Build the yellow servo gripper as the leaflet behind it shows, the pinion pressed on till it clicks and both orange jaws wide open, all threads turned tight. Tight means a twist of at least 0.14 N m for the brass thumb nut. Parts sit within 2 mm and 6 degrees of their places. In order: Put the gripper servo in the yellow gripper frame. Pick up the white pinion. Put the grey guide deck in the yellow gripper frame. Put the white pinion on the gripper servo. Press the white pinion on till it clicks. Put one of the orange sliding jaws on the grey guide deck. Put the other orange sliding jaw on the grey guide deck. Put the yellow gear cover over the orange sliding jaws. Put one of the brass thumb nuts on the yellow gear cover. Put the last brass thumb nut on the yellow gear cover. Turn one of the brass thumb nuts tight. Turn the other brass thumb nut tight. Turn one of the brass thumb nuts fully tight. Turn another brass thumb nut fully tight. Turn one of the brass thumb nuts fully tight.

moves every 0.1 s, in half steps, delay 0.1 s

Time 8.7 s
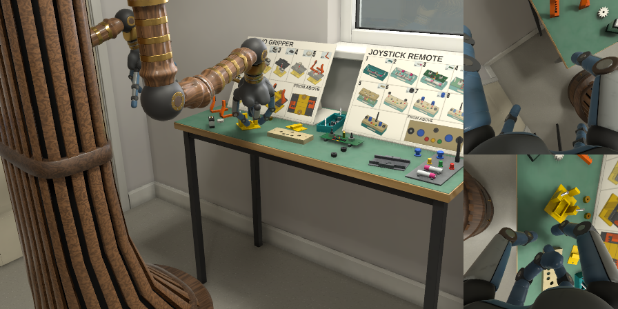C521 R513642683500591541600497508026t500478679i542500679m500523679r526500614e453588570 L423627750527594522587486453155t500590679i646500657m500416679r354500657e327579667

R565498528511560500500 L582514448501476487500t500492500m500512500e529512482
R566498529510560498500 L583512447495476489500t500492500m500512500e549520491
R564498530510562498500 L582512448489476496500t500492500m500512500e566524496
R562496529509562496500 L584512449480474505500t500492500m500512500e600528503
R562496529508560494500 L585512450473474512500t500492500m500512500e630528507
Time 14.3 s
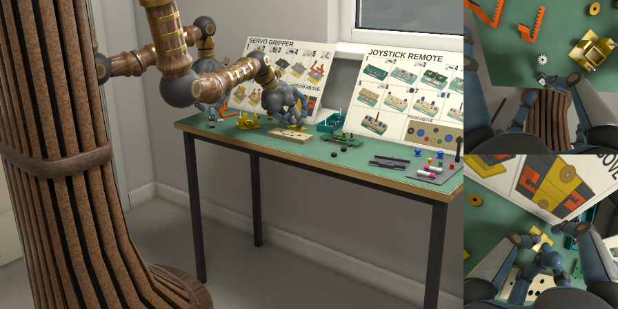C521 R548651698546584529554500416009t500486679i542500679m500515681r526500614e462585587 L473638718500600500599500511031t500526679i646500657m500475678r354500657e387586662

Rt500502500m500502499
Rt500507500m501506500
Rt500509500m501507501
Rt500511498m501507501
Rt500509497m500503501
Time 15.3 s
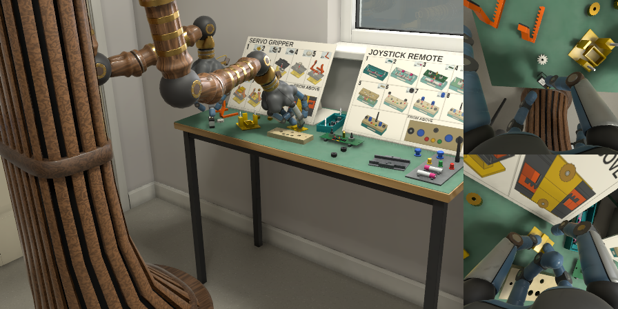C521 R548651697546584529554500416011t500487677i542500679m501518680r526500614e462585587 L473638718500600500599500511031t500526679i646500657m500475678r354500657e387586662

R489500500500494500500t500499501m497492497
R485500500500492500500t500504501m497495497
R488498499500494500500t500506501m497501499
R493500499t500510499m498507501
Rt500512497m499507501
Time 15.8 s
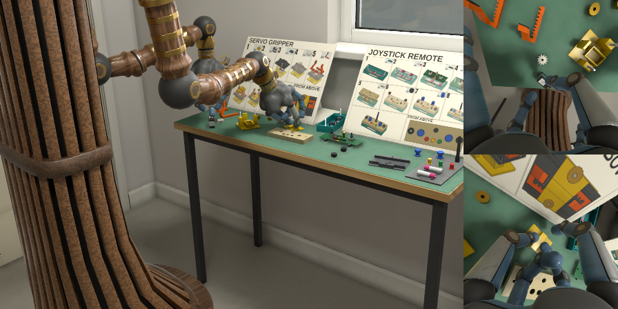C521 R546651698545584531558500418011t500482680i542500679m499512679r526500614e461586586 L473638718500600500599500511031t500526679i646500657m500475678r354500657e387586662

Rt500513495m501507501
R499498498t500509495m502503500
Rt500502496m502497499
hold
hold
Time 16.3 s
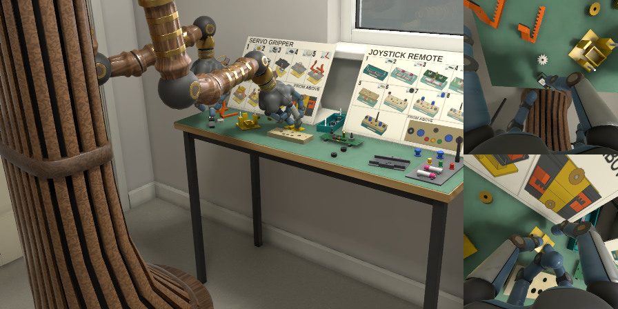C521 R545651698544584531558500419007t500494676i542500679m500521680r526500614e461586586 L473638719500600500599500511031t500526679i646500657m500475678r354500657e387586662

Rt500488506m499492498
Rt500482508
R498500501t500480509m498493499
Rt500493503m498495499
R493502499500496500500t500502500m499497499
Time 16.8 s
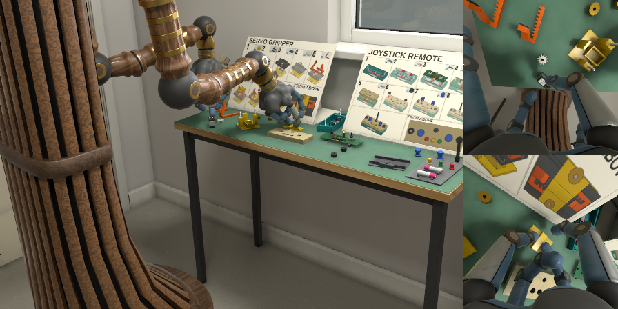C521 R546651698544584531558500418016t500478682i542500679m500513679r526500614e461586586 L473638718500600500599500511031t500526679i646500657m500475678r354500657e387586662

R487504499500490500500t500511495m500499498
R479504498500488500500t500518491m501501499
R477502497500486500500t500519489m500503499
R477500497500484500500t500515491m499503499
R477502497500484500500t500504497m496499498
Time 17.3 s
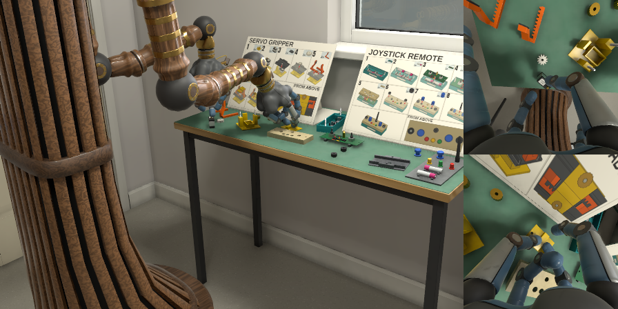C521 R542651698542584535565500424004t500493675i542500679m502517680r526500614e460586583 L473638718500600500599500511031t500526679i646500657m500475678r354500657e387586662

R478500499500486500500
R479500498500486500500
R481502498500488500500t500482510m498493499
R486502498501492502500t500472513
R490500498501494502500t500470513m497493499
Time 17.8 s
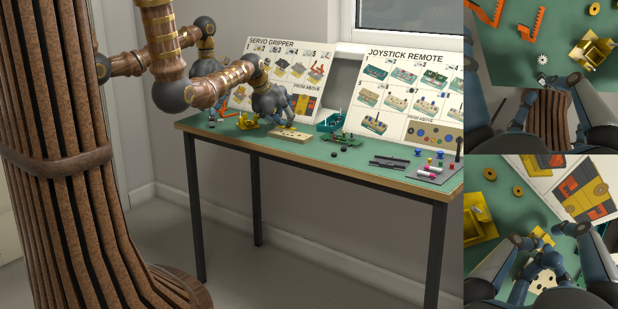C521 R537651698537584540574499433005t500493674i542500679m501518679r526500614e458587579 L473638718500600500599500511031t500526679i646500657m500475678r354500657e387586662

Rm497493499
Rt500495502
Rt500511496m500496499
hold
R497506499497498499500t500520490m502506501
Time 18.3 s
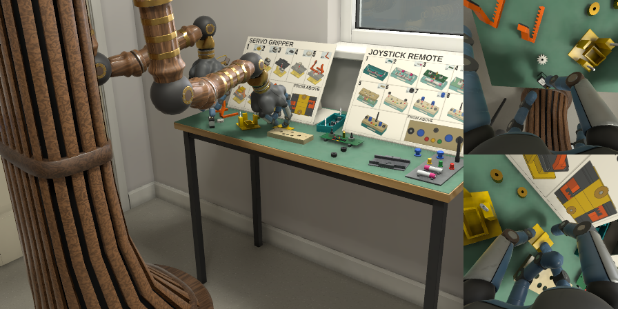C521 R536650698536583542576500435020t500473684i542500679m499512680r526500614e457587579 L473638718500600500599500511031t500526679i646500657m500475678r354500657e387586662

R497502497498492501500t500520488m501507501
R498500495500490500500t500513492m500507501
R499502492500490500500t500504498m498507501
R499498494t500492505m496503499
R498496496t500484509m495499499
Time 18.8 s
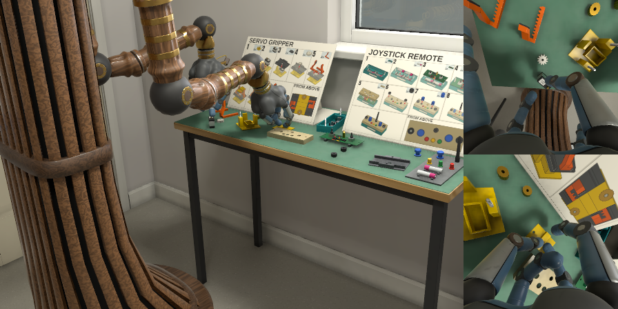C521 R535651697533584544580500440004t500494673i542500679m502519680r526500614e457587578 L473638719500600500599500511031t500526679i646500657m500475678r354500657e387586662

R499496498t500478511m499496499
Rt500484507m501495500
Rt500500499m502497500
Rt500512493m502498500
Rt500520489
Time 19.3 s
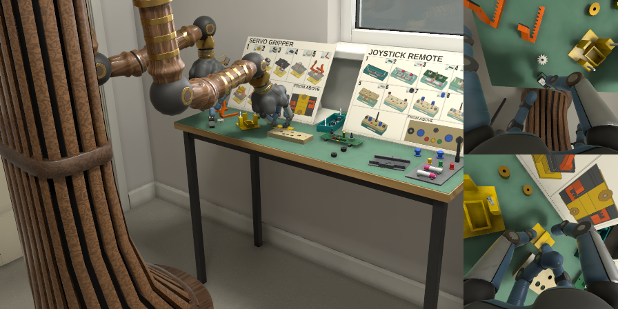C521 R535650697532584544581500441021t500475684i542500679m499516679r526500614e457587577 L473638718500600500599500511031t500526679i646500657m500475678r354500657e387586662

Rt500509496m501498500 L499502498
Rt500499501m501498500 L499510498
L497520499
Rt500493504m500499499 L497528499
Rt500496502m499500499 L498532501
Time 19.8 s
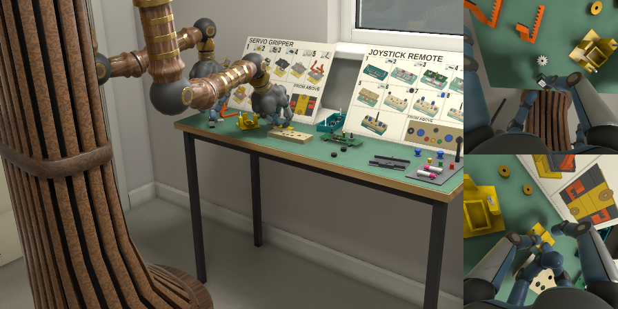C521 R535650697532584544581500441007t500487677i542500679m501514679r526500614e457587577 L473640718500600500599500511031t500526679i646500657m500475678r354500657e387586662

Rt500499501m499501499 L498530501
Rm499501500 L499522498
L499512498
L497506499
hold
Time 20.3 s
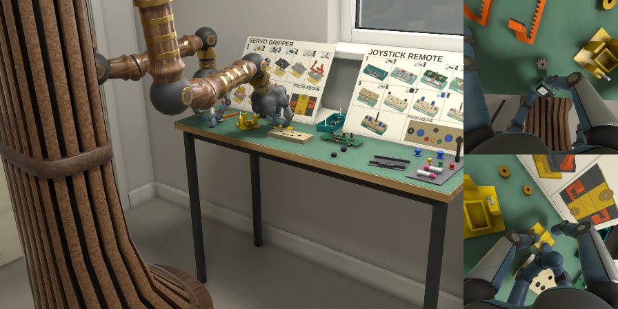C521 R535650697532584544581500441010t500485679i542500679m500514678r526500614e457587578 L473648719500600500599500511031t500526679i646500657m500475678r354500657e386586662

R499498498
hold
L499498498
hold
Lt500497500m500502501
Lt500491500m500507501
Lt500496500m500503500
Lt500495498i497500502m500507497r503500502
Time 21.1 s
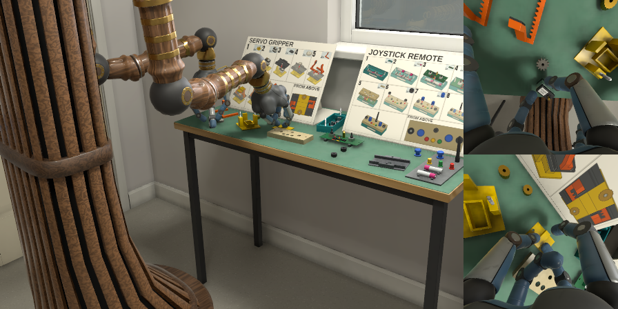C521 R535650697532584544581500441010t500485679i542500679m500515678r526500614e457587577 L473648719500600500599500511026t500522679i646500657m500476680r354500657e385586662

Lt500492496i493500506m500512494r507500506
Lt500491496i492500506m500513494r508500506
Li492500506m500510495r508500506
Li492500506r508500506
Li492500505r508500505
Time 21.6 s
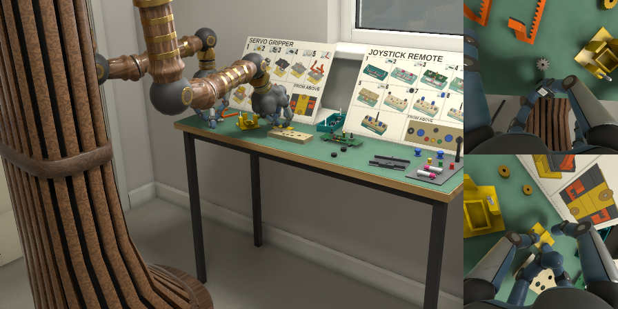C521 R535650697532584544581500441010t500485679i542500679m500515678r526500614e457587577 L473648719500600500599500511015t500517678i637500664m500482677r363500664e385586662

Li492500505r508500505
Li492500505r508500505
R499496498 Li493500504r507500504
R499490498 L499490498i493500504r507500504
R499480498 L499480498i493500504r507500504
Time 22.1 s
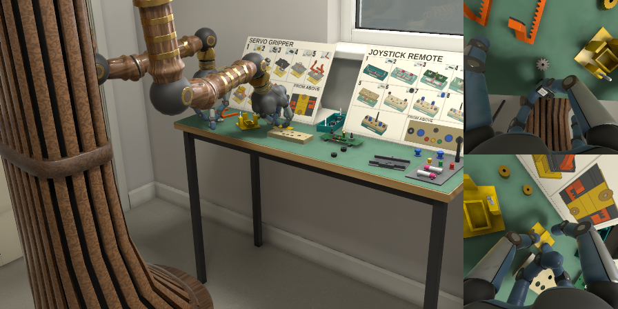C521 R535650697532584544581500441010t500485679i542500679m500515678r526500614e457587577 L473648719500600500599500511015t500517678i626500672m500482677r374500672e385586662

R508468488500506500500 L499466498
R519460474502512499500 L499454498500502500500i494500503r506500503
R533454456502522499500 L504448498500514500500
R546456442502530499500 L509446496500528500500
R555466433501534497500 L518444492498542501500
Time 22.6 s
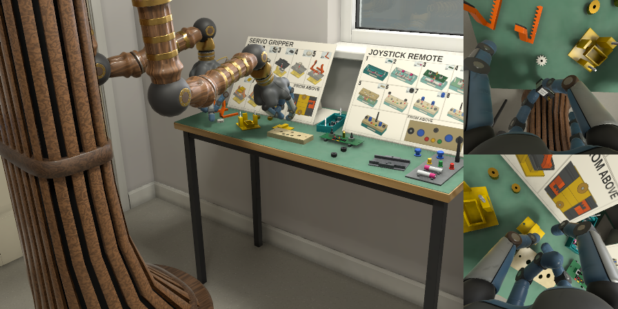C521 R539641691537583541574500433010t500485679i542500679m500515678r526500614e456587575 L473638718500600501600500506015t500517678i617500676m500482677r383500676e387586662

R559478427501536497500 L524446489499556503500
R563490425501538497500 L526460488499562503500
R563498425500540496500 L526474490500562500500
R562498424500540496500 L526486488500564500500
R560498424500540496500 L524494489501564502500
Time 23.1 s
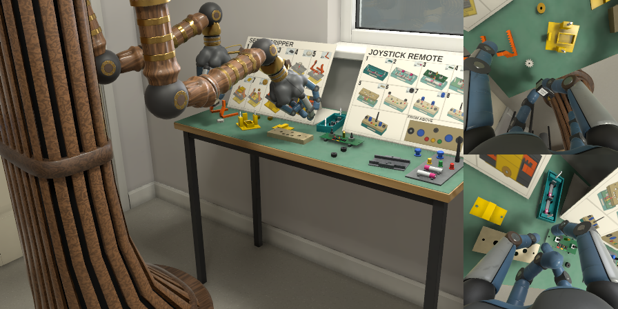C521 R557636671550582527547500412010t500485679i542500679m500515678r526500614e455587571 L480626716500600500589500455015t500517678i616500677m500482677r384500677e395585662

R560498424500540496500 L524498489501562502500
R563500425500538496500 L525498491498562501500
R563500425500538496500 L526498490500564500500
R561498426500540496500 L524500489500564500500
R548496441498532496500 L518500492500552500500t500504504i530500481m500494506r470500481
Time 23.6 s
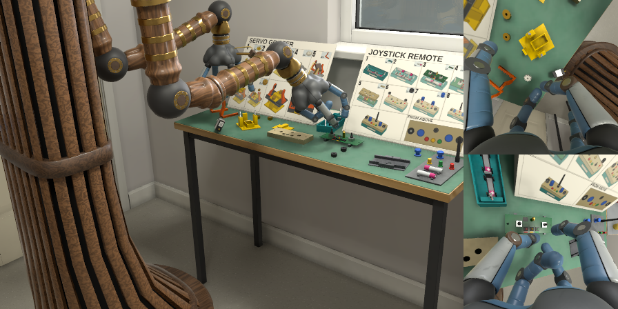C521 R575636649559580507511500401010t500485679i542500679m500515678r526500614e456587572 L487625713499600501546501411000t500511675i616500677m500491673r384500677e401583662

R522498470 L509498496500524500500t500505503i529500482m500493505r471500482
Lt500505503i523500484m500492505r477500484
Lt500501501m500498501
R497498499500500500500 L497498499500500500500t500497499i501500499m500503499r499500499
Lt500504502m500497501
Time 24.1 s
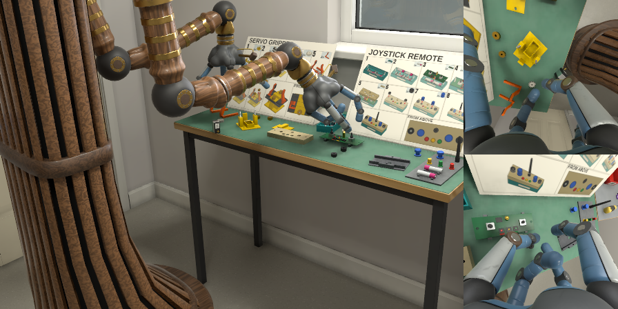C521 R581636640561579498497500400010t500485679i542500679m500515678r526500614e459587574 L490626712498600501524501403013t500516679i645500658m500484678r355500658e403583663

Lt500525508i500500499m500471508r500500499
Lt500564509i501500499m500434509r499500499
Lt500577501m500421501
Lt500557495m500439494
Lt500534491m500467493
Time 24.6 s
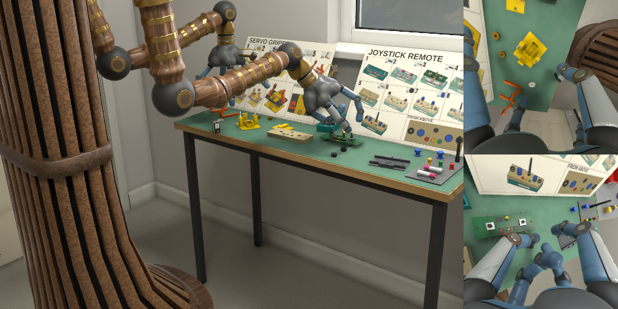C521 R581636640561579498497500400010t500485679i542500679m500515678r526500614e459587574 L490625712498600501523501403127t500575688i646500658m500428688r354500658e403582663

Lm500482495
Lm500491497
hold
Lt500498500m500499499
R486496504501494497500 L490500511501498497500t500484500m500506500
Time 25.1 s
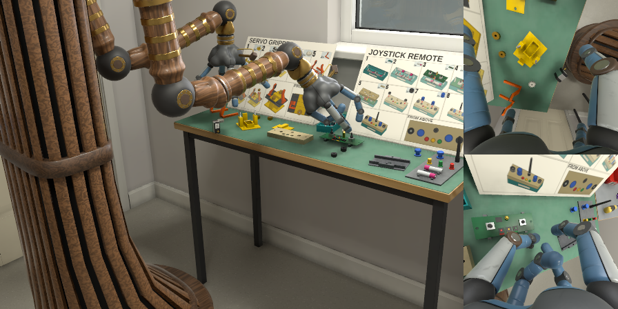C521 R581636640561579498497500400010t500485679i542500679m500515678r526500614e459587574 L490625712498600501523501403195t500608679i646500658m500391679r354500658e403582663

R470496507499486494500 L478500525502496495500t500486500m500511500
R443498510500474489500 L462500546502494490500m500511499
R420498517502462484500 L447502568502490486500t500497499m500510499
R408498520504456480500 L438504581503488483500t500497500m500510500
R405498519506454480500 L434502583505488482500t500496500m500512500
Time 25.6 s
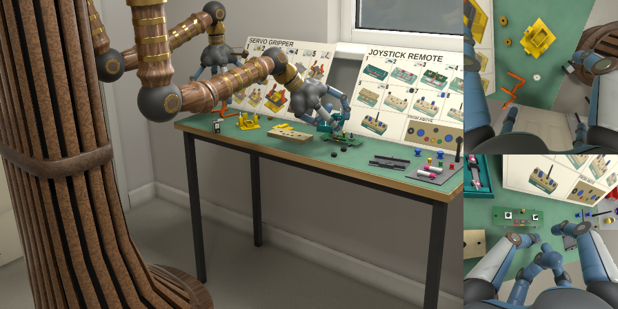C521 R570636643566575510516499401010t500485679i542500679m500515678r526500614e449587563 L483626722505600502529501404169t500593679i646500658m500404679r354500658e396584664

R403498520509452481500 L437504584506486484500t500494500m500512500
R406500521510452482500 L439504583506486484500t500493500m500511500
R408500520512452483500e470472406 L438504581508488483500t500492500m500512500
R406500521514452483500e488470405 L436504582509488485500t500493500m500512500
R406500521515452484500e506468407 L438504581509486485500t500493500m500512500
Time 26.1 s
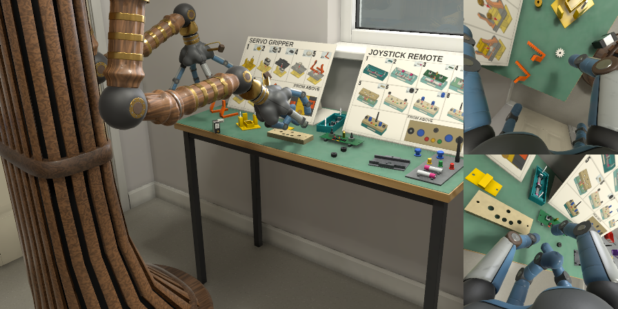C521 R544635651565561545557500418010t500485679i542500679m500515678r526500614e434582538 L466627746520598509540500408142t500584679i646500658m500422679r354500658e384586666

R408500520516452486500 L440502580510488484500t500493500m500512500
R417500520517454488500 L443502574509488485500t500492500m500512500
R429504519516460491500 L449504567508488488500t500492500m500512500
R438506519515462493500 L456504557508492490500t500490500m500512500
R446510522513464494500 L466502542507494492500t500488500m500512500
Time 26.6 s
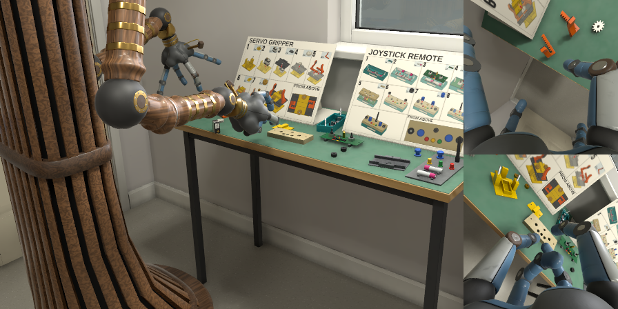C521 R520635658546546576586499449010t500485679i542500679m500515678r526500614e441574516 L451628768532593518551499414112t500572679i646500658m500440679r354500658e379587668

R451514527514468496500 L477500528504494494500t500488500m500512497
R453516528514468496500 L484500518503496497500t500488500m500512492
R457516526514468496500 L491500509t500488500m500511490
R458514528513470499500 Lt500487498m500511487
R454516530513470499500e592494524 Lt500487492m500512491
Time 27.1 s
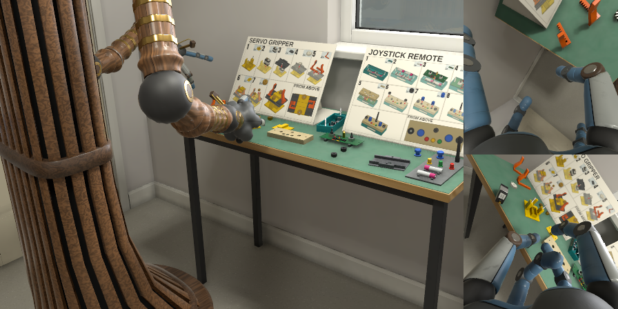C521 R505638666521534592597500478010t500485679i542500679m500515678r526500614e466570511 L446629776535591522554500416074t500553679i646500658m500460672r354500658e378587668

R451518533514466498500e585498538 Lt500488489m500504495
R448520535515464500500e578502550 Lt500490488m500503499
R444520536514462502500e567508562 Lt500489491m500503499
R445520538514462502500e551514569 Lt500493498i498500502m500507496r502500502
R455516531512468501500e530516561 Lt500505504i500500499m500502500r500500499
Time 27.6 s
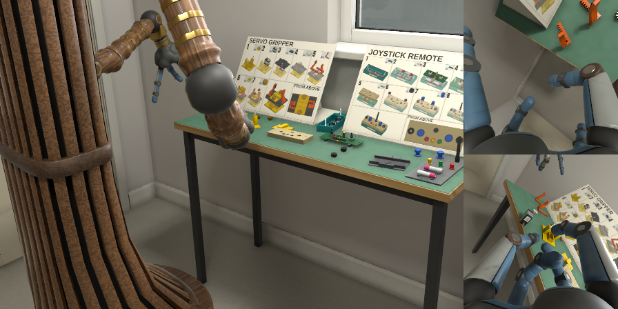C521 R491643676490521597600500510010t500485679i542500679m500515678r526500614e488571522 L446629776535591523554500416044t500533665i646500658m500469663r354500658e378587668

R469510519507480501500 Lt500503500i500500499
R485504507503490501500 Lt500499497r499500499
Lt500495496
R500500500 Lt500496498i501500500
Lt500497499i500500501
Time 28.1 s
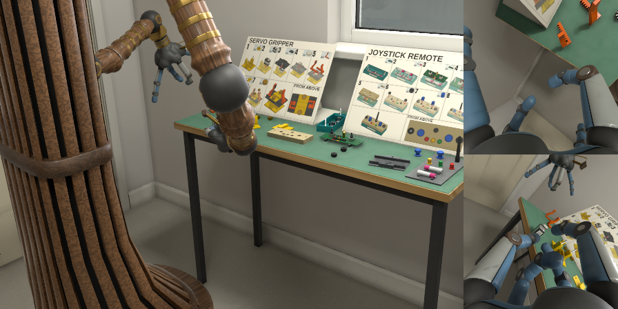C521 R483646681473514595596500527010t500485679i542500679m500515678r526500614e493573531 L446629776535591523554500416040t500531663i645500657m500472663r354500657e378587668

Lt500498500i500500501
hold
hold
Rt500496501i505500502m500505502r497500509
Rt500473508i523500505m500528509r471500548 Li501500499
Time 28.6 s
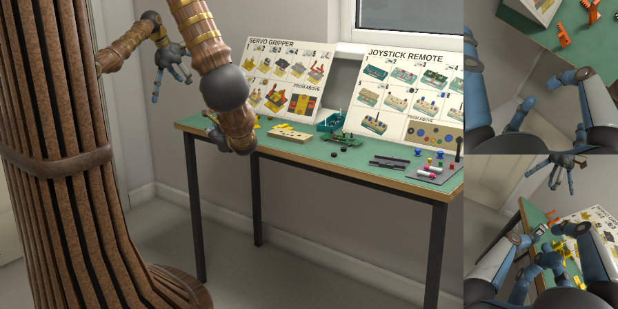C521 R483646681473515595596500527010t500485679i542500679m500515678r526500614e493573532 L446629777535591523554500416037t500528663i645500658m500472663r354500658e378587668

Rt500444509i559500503m500562509r401500571
Rt500424500i581500488m500579500r349500540
Rt500438493i569500480r362500497
Rt500460490m500540490 Li502500498
Ri516500490
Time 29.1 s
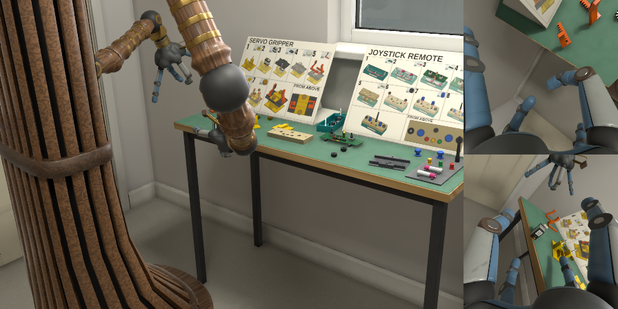C521 R483646681474515595596500527165t500406685i622500674m500591685r389500679e493573532 L446629776535591523554500416037t500528663i645500659m500472663r354500658e378587668

Ri513500489r487500490
Rr494500495
Rt500513500i507500494m500496500r496500497
R498498501t500516500m500490500
R497500503m500488500
